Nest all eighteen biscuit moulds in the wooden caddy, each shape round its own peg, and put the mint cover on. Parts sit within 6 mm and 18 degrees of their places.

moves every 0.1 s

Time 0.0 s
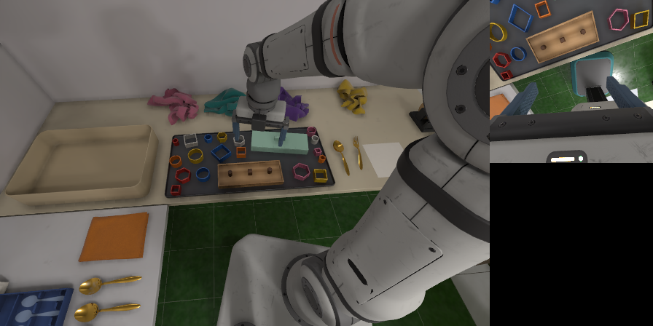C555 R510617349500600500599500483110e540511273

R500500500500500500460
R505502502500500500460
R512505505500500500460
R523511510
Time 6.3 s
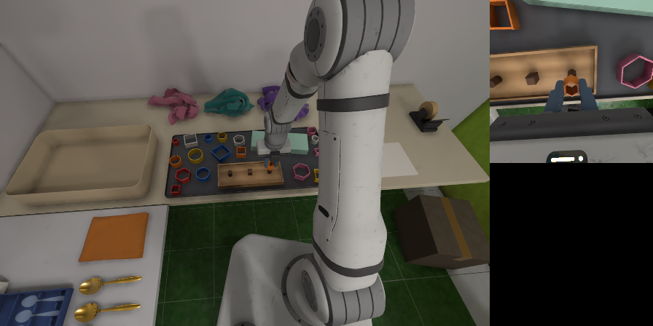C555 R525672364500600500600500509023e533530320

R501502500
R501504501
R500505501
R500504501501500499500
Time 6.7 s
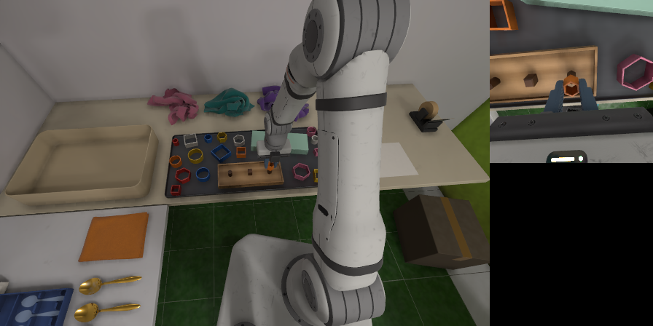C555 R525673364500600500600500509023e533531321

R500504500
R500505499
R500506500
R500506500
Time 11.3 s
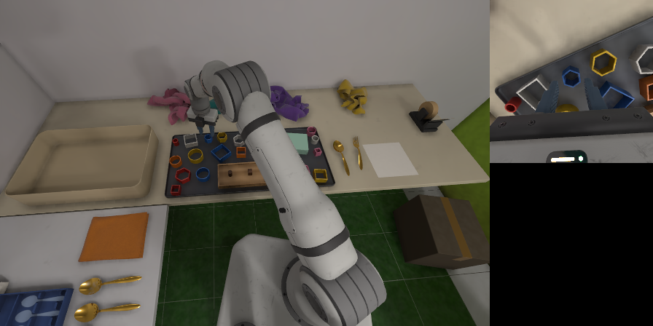C555 R460677407500600500598500478040e499567339

R501513500499493501500
R500518500499495500500
R499517500500497500500
R499513500
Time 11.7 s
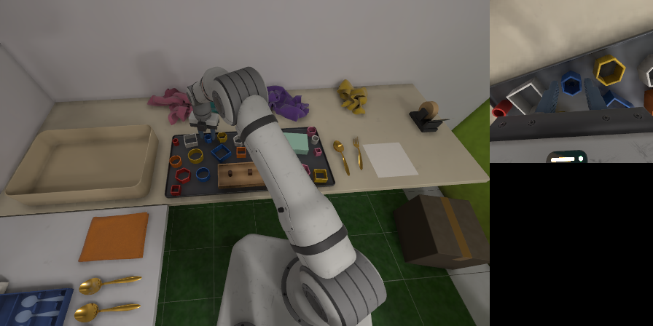C555 R460684407500600499599500485040e499571340

R500506500
hold
R500500500
R500500500500500500480
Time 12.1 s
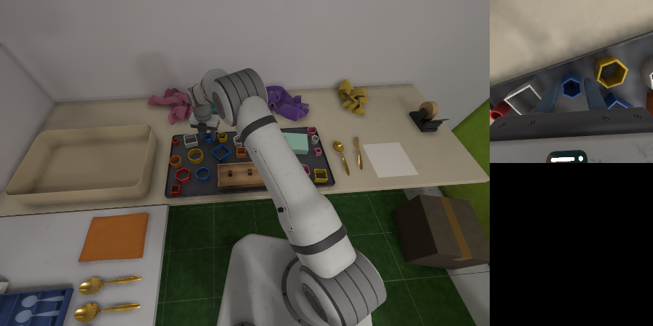C555 R460685407500600500599500485040e498572341

hold
hold
hold
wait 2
R500495499
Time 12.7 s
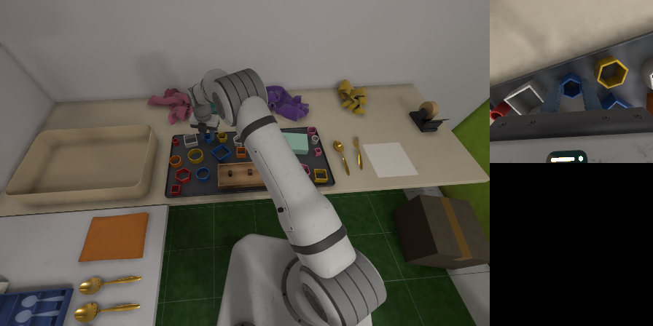C555 R460685407500600500599500485031e498572341

R501487499
R506479496
R516476489500499500500
R527477482500497500500
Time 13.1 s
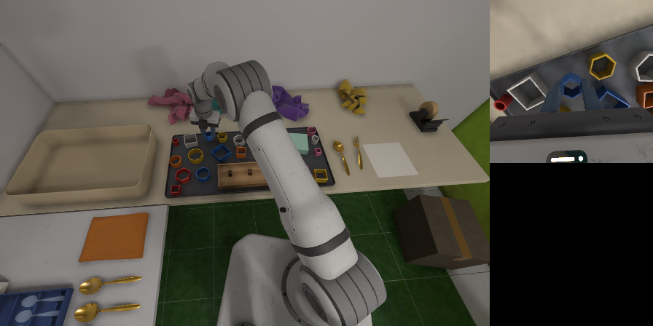C555 R462679406500600500599500485031e501565338

R537481475500496500500
R543486471499495499500
R545490469499495499500
R546492469500495500500
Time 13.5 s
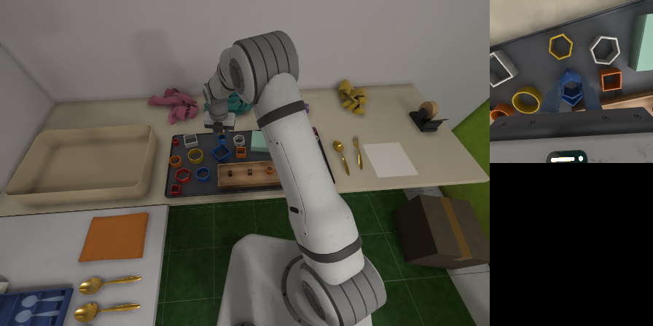C555 R480672394500600500600500492031e510549332

R546494469500495500500
R546496469499495499500
R546498469499495499500
R546498469500495500500
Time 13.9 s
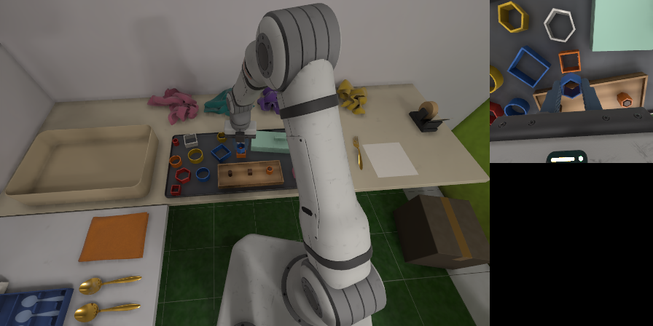C555 R499670381500600500600500499031e520538326

R546499468500495500500
R544501469500495499500
R542503472499496499500
R535504477499497499500
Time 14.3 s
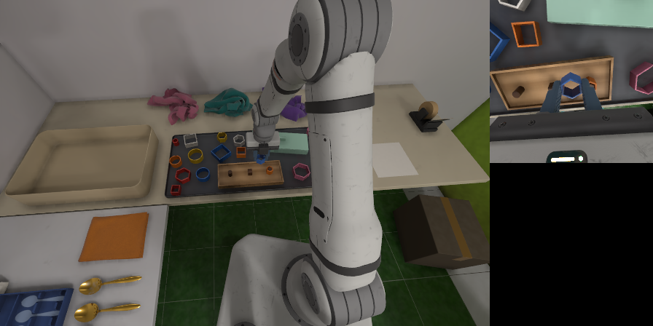C555 R518670369500600500600500506031e530531321

R525505483500498500500
R514505490500498500500
hold
hold
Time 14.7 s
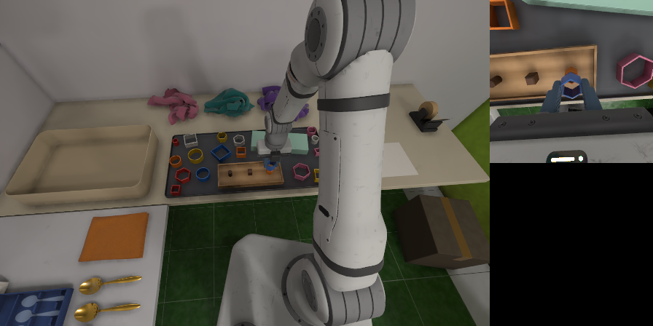C555 R525672364500600500600500509031e533530320

hold
hold
R501501500
R501503500
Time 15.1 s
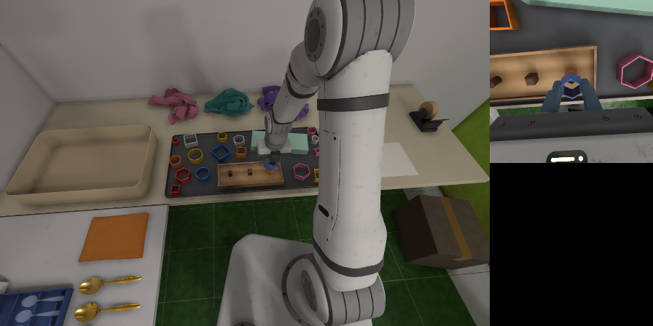C555 R525672364500600500600500509031e533530320

R500504500500501500500
R500505500
R500505501
R500505501
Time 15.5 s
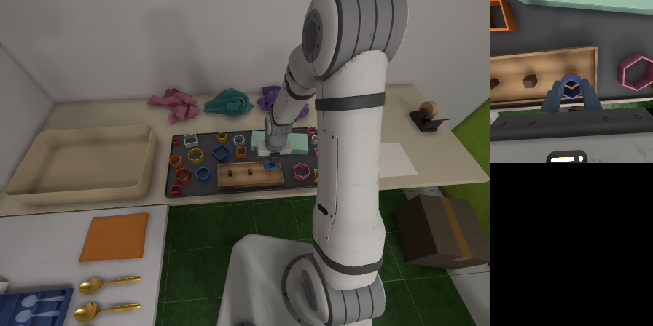C555 R525674364500600500600500508031e533532322

R500505500
R500506499
R500506499
R500506500
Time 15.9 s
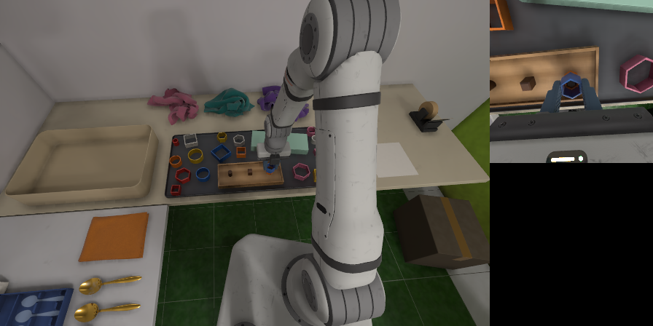C555 R525677364500600499600500508031e533533324

R500505500
R500505500
R500506500
R500506500
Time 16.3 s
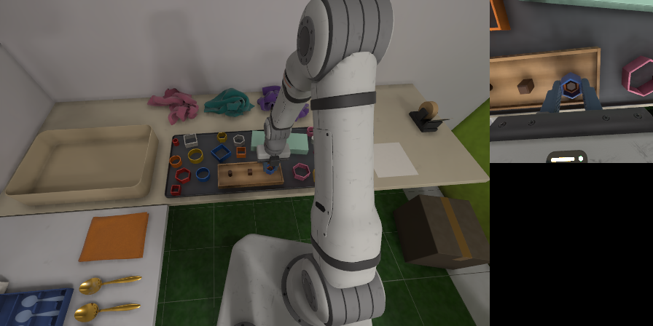C555 R525679364500600500600500508031e533535326

R500505500
R500505500
R500504500
R500503500
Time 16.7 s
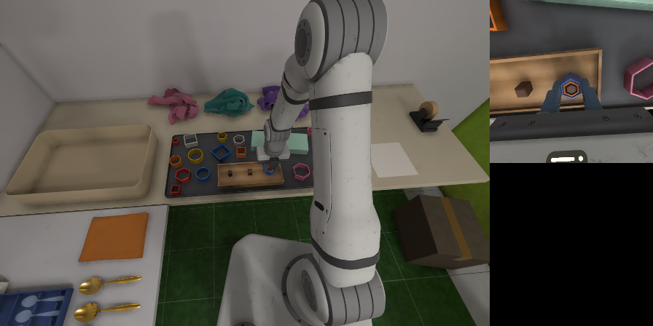C555 R525681364500600500600500508031e532536327

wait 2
R500500500500500500510
R500498500500500500507
R500491500
R500484500
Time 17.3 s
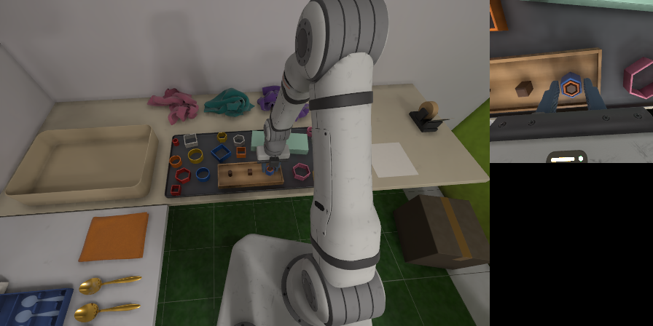C555 R525680364500600500600500508039e532535326

R498480502500501500500
R494480505500502500510
R484483515500504500500
R474487524500507500500
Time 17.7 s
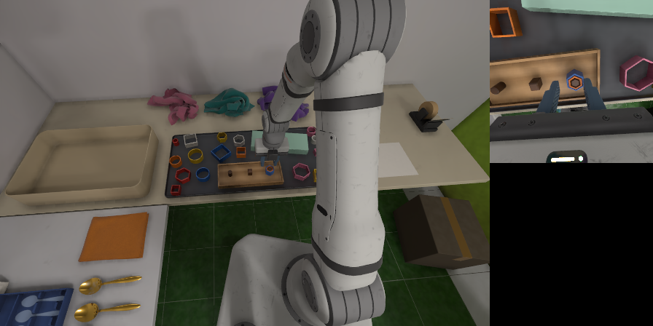C555 R522672367500600500600500505041e532532322

R466491531500509500500
R462494534500510500500
R460496536500510500500
R460498536500510500500
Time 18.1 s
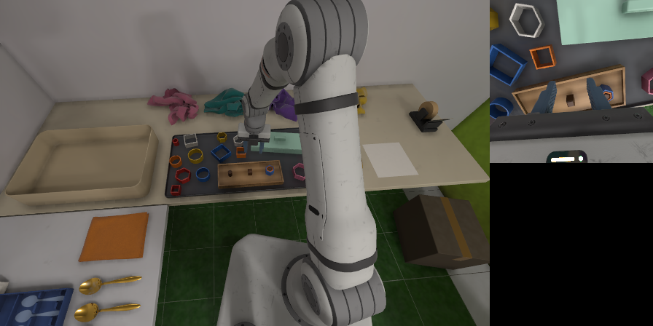C555 R507669381500600500600500491048e524537326

R460499536500510500500
R461501536500510501500
R461503536501510501500
R461505536501510500500
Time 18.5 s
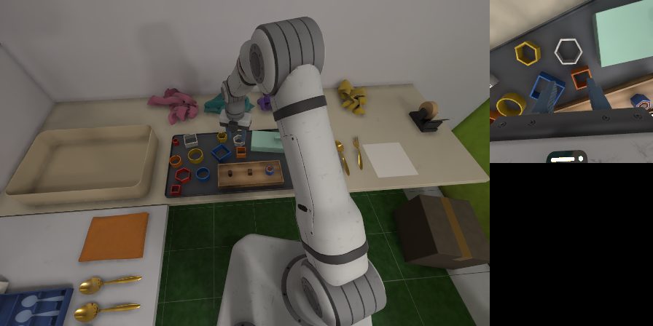C555 R492669394500600499598500478048e516547333

R463508534501510500500
R467511530500508500500
R477513521500506501500
R487512512
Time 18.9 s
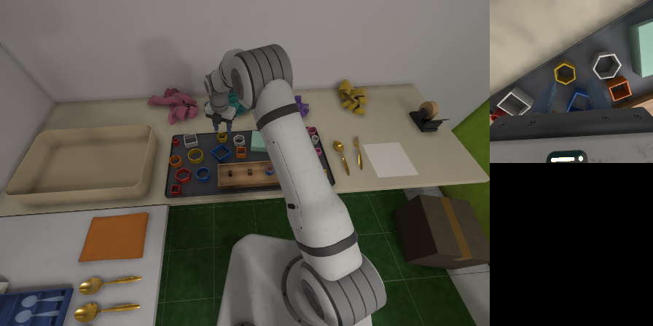C555 R477673407501600499594499466048e508560339

R495507505501501501500
R499502501501501500500
R500500500
hold
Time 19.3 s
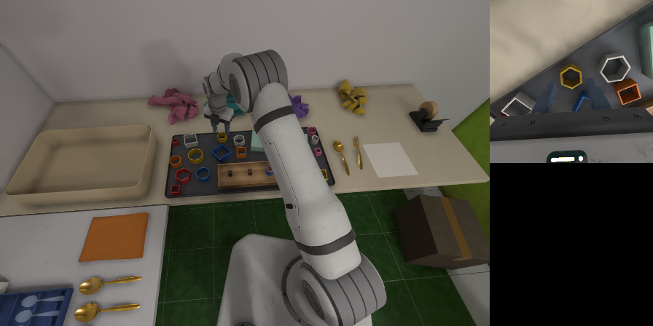C555 R475676409500600500593500463048e507562340

R500501500
R500509500
R500518500
R500522500
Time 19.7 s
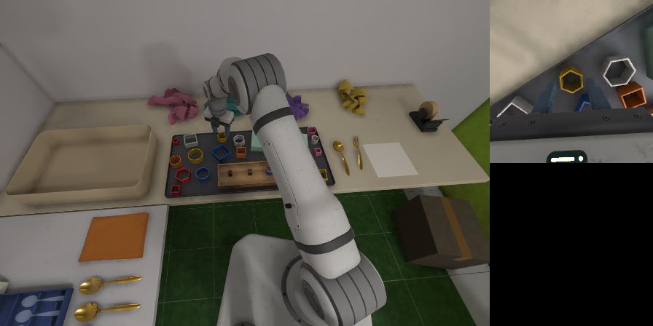C555 R475681409500600500593500463048e507565341

R500519500
R500511500
hold
hold
R500500499500500500480
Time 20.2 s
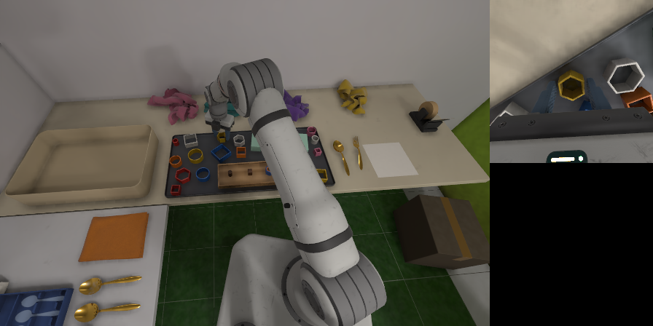C555 R475685409500600500593500463048e506568343

hold
hold
hold
hold
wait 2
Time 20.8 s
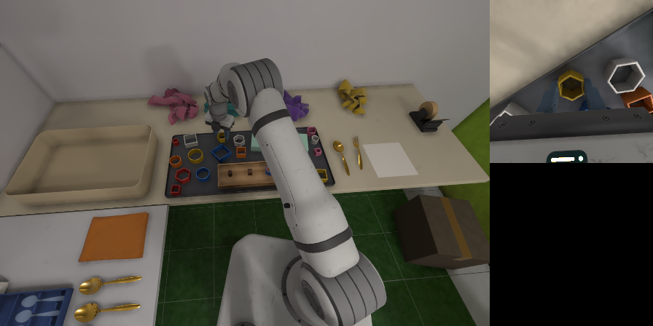C555 R475685409500600500593500463039e506568343

hold
R501498500
R503491498500499500500
R506484495500498500500
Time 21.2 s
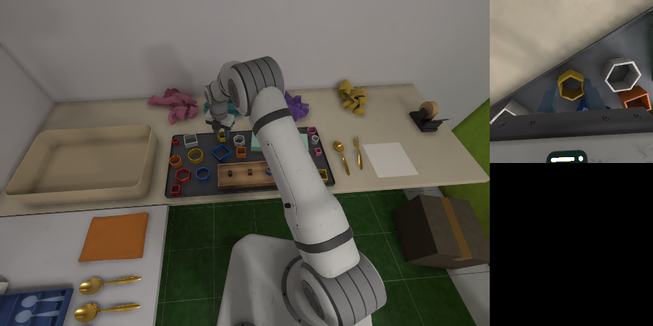C555 R476683409500600500593500464038e507567342

R514477486500496500500
R524476477500494500500
R532478470500492500500
R537483466499490500500
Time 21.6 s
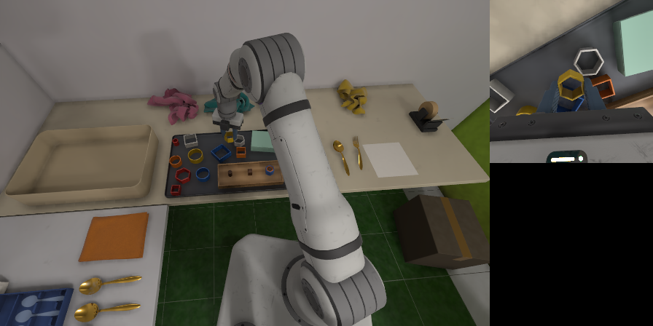C555 R486674399500600500596500474038e512553336

R539488465499490499500
R539491464499490499500
R539493463500490500500
R539495463500489500500
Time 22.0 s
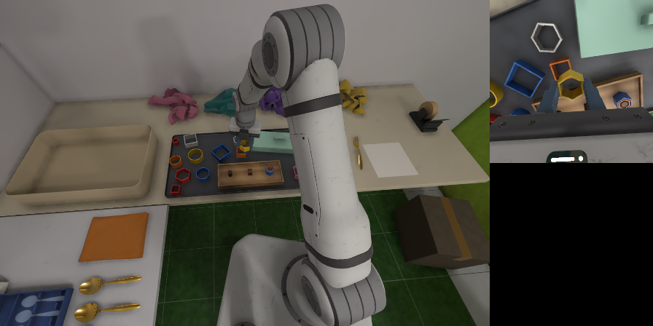C555 R503670384500600500599500488038e521540328

R540497464500489500500
R539499465499490499500
R537501466499490499500
R534503469500491499500
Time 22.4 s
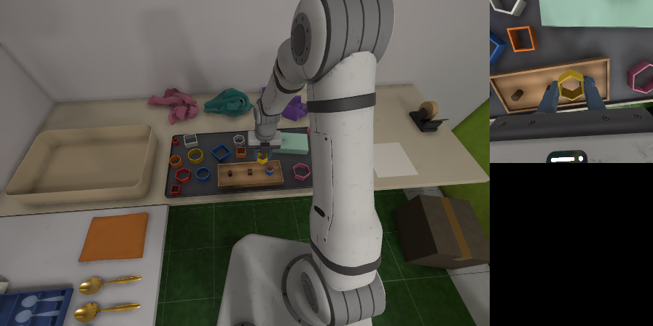C555 R519670369500600500600500504038e530532321

R526505477500494500500
R516506485499496500500
R507504493
hold
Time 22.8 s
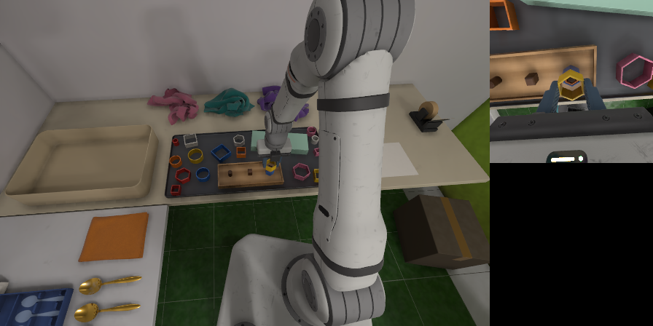C555 R525672364500600499600500509038e533530320

hold
hold
R500500500
R500502500
R500504500
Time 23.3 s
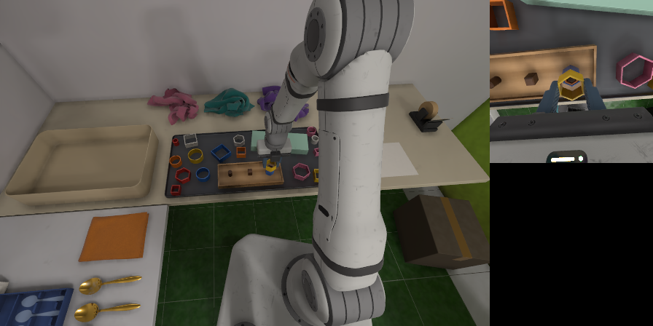C555 R525672364500600499600500509038e533531320

R500505500501500499500
R500505500
R500505499
R500506500
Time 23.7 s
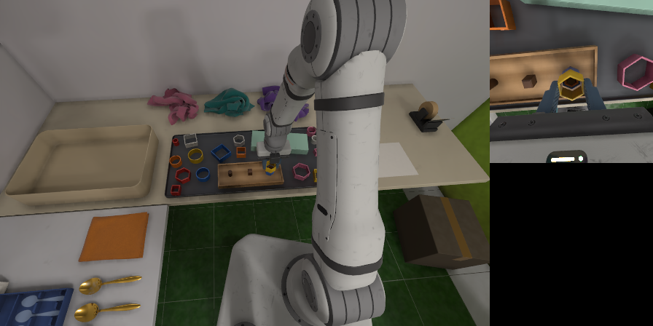C555 R525675364501600500600499509038e533532322

R500506500
R500506500
R500505500
R500505500
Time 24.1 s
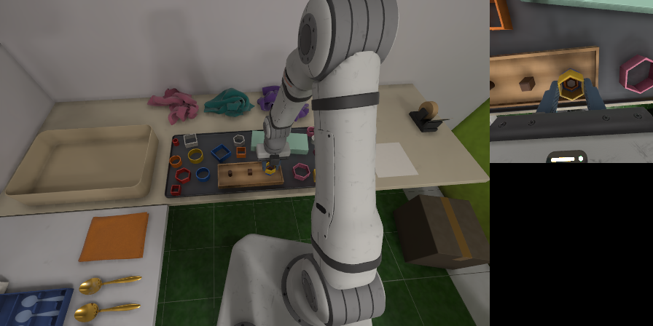C555 R525677364501600500600499509038e532533324

R500505500
R500506500
R500506500
R500506500
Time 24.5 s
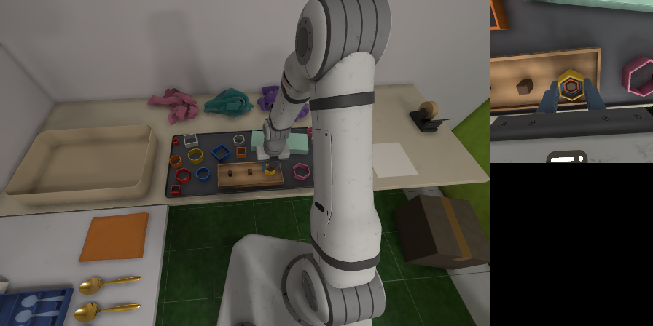C555 R525680364501600500600499509038e532535326

R500505500
R500505500
hold
hold
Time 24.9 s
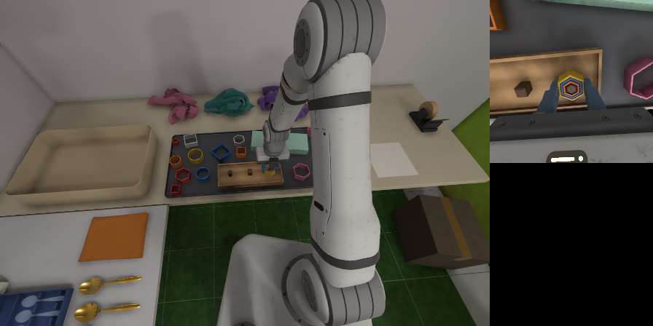C555 R525681364501600500600499509038e532536327

hold
R500500500500500500510
R500498500500500500507
R500490500
R500482501
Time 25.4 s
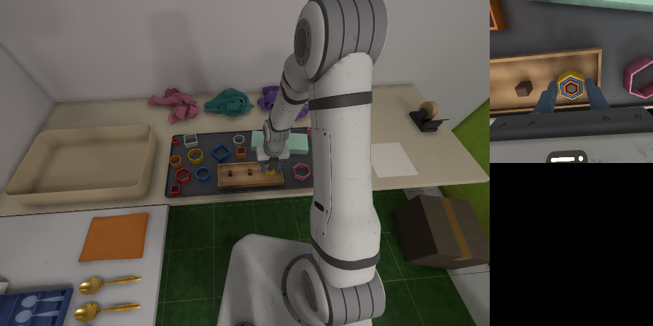C555 R525680364501600500600499509045e532535326

R497478504
R493479510500499500511
R483482522500497500500
R474486534500496500500
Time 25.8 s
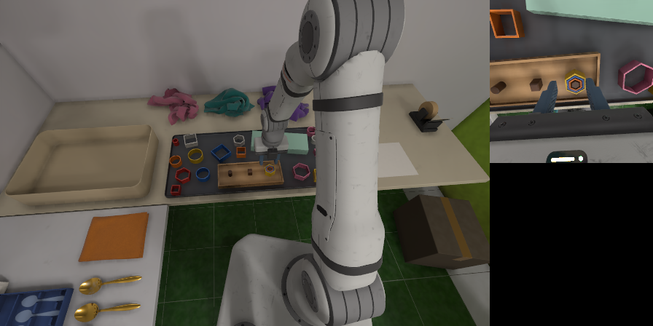C555 R522671369501600501599499510048e531532322

R467492542500495500500
R465496545499495500500
R465500546500495501500
R465503545500495501500
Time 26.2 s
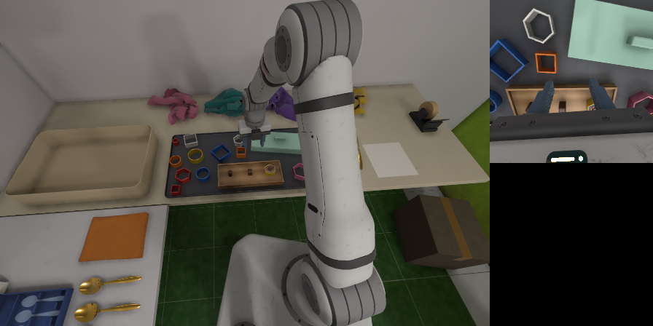C555 R508669387501600500598499518056e525539328

R467507543500495500500
R470511539500496500500
R479514528501497501500
R488514516
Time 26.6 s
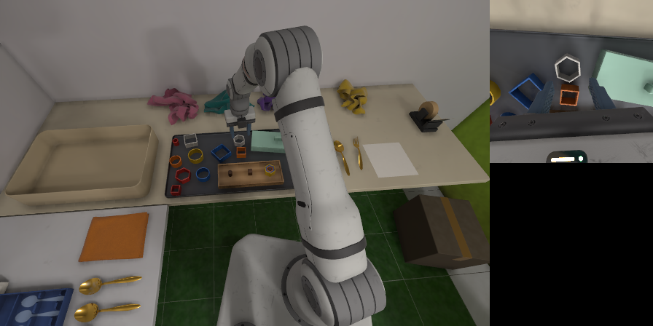C555 R496673402501600499597499523056e518551337

R495508506
R499503502
hold
R501500500500500500500
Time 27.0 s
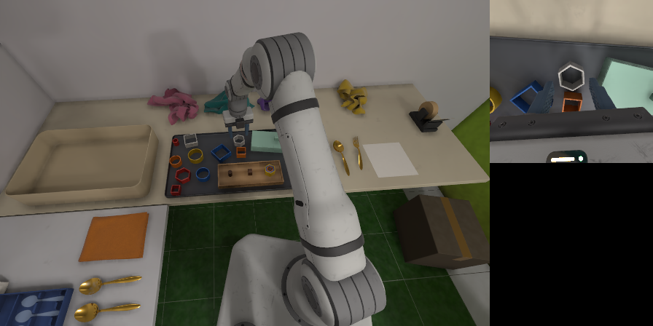C555 R494676405500600500597500524056e517554339

hold
R500501499
R500504499
R500510500
